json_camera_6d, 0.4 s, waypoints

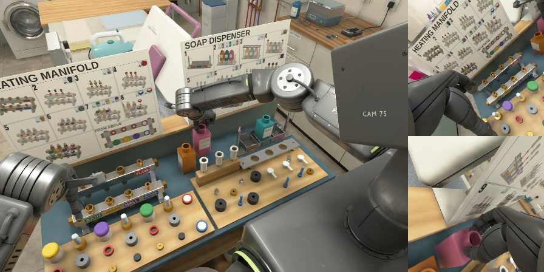R -8 -30 928, -1 72 70, 54 -58 61, 23, tips 13 20 104, 20 56 105, 5 56 106, -8 34 52, -18 33 47. L -265 125 534, -1 72 69, 45 62 -64, 81, tips 13 10 103, 18 -89 104, 3 -90 105, -11 -90 102, -24 -88 86. Base. Camera 794, 1 -72 -69
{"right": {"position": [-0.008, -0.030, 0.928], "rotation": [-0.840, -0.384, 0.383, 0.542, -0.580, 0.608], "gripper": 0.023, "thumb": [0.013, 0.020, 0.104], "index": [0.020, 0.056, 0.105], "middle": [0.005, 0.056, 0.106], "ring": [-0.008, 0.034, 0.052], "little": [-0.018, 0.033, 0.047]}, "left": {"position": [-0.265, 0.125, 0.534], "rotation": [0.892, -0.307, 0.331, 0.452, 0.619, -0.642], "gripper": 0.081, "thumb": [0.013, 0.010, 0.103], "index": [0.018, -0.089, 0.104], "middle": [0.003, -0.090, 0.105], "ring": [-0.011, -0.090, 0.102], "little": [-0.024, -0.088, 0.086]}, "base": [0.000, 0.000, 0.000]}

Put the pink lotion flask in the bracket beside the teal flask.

{"right": {"position": [0.052, -0.105, 0.892], "rotation": [-0.839, -0.381, 0.387, 0.544, -0.578, 0.608], "gripper": 0.008, "thumb": [0.015, 0.043, 0.097], "index": [0.018, 0.045, 0.102], "middle": [0.004, 0.045, 0.101], "ring": [-0.008, 0.034, 0.049], "little": [-0.018, 0.034, 0.044]}, "left": {"position": [-0.265, 0.125, 0.534], "rotation": [0.892, -0.306, 0.332, 0.452, 0.620, -0.641], "gripper": 0.081, "thumb": [0.013, 0.010, 0.103], "index": [0.018, -0.089, 0.104], "middle": [0.003, -0.090, 0.105], "ring": [-0.011, -0.090, 0.102], "little": [-0.024, -0.088, 0.086]}, "base": [0.000, 0.000, 0.000]}
